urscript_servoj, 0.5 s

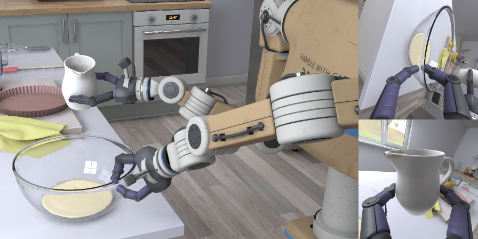R joints 0 -4 9 123 28 -31 58, 473 -474 1121, 83 -55 -7, -52 -82 23, 84, tips 0 -52 146, 0 49 147. L joints 87 -10 -122 72 -11 -15 -69, 464 -174 1000, 39 -69 -61, 30 -53 79, 6, tips 0 18 145, 0 -5 145. Torso joints 606. Camera 737 749 1540, -37 -85 -37, -92 39 3
servoj([-0.0037, -0.0720, 0.1645, 2.1455, 0.4934, -0.5370, 1.0198]) # right
rq_move(85) # right
set_thumb([0.000, -0.052, 0.146]) # right
set_index([0.000, 0.049, 0.147]) # right
servoj([1.5267, -0.1722, -2.1301, 1.2618, -0.1870, -0.2612, -1.2116]) # left
rq_move(242) # left
set_thumb([0.000, 0.018, 0.145]) # left
set_index([0.000, -0.005, 0.145]) # left
set_torso([0.606])

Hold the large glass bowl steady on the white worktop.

servoj([-0.2802, 0.2169, 0.4220, 2.0406, 0.0471, -0.4676, 1.8317]) # right
rq_move(115) # right
set_thumb([0.000, -0.022, 0.143]) # right
set_index([0.000, 0.007, 0.138]) # right
servoj([1.5214, -0.1587, -2.1339, 1.2758, -0.1630, -0.2745, -1.2207]) # left
rq_move(255) # left
set_thumb([0.000, -0.006, 0.132]) # left
set_index([0.000, 0.023, 0.128]) # left
